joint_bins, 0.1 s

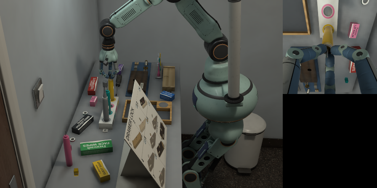R joints -10 27 93 -1 53 41, 510 93 178, 0 1 -100, 87 -50 0, 9, tips 0 -16 146, 9 5 144, -10 6 144. Torso joints 288. Base. Camera 226 1716 1099, 6 -84 -53, -100 -8 0

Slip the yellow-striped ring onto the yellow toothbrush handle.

128 128 128 128 128 128 44 128 122 130 135 132 130 121 133 130 128 128 128 128
